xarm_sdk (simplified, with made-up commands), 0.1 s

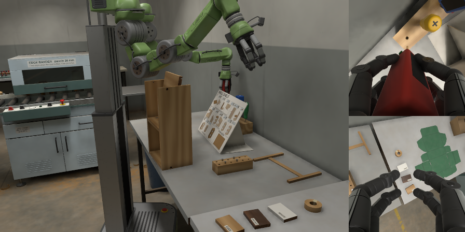R 578 -545 523, 41 -29 -87, 2 -95 33, 21, tips 19 -19 147, 18 19 147, -18 19 147, -18 -18 147. L 568 423 226, -2 2 -100, -37 -93 -1, 21, tips 20 17 144, 18 -20 145, -18 -16 144, -18 16 144. Base. Camera 378 -1575 640, -8 96 -28, 100 7 -4
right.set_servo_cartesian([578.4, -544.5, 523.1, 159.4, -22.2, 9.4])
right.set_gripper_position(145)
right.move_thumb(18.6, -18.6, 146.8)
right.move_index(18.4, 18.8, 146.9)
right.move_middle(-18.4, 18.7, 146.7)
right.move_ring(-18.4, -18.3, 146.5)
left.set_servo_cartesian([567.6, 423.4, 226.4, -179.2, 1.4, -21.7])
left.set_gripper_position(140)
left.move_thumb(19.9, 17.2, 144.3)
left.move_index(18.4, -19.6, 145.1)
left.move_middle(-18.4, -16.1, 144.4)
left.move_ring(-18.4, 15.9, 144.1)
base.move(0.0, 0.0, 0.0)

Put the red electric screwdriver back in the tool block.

right.set_servo_cartesian([578.3, -544.7, 523.0, 159.4, -22.2, 9.4])
left.set_servo_cartesian([576.7, 420.4, 223.2, -179.7, 1.3, -21.7])
left.set_gripper_position(40)
left.move_thumb(17.2, -14.9, 125.2)
left.move_index(20.4, 29.4, 109.1)
left.move_middle(-16.4, 27.9, 111.4)
left.move_ring(-16.4, -28.1, 112.1)
base.move(-0.1, -0.2, 0.0)
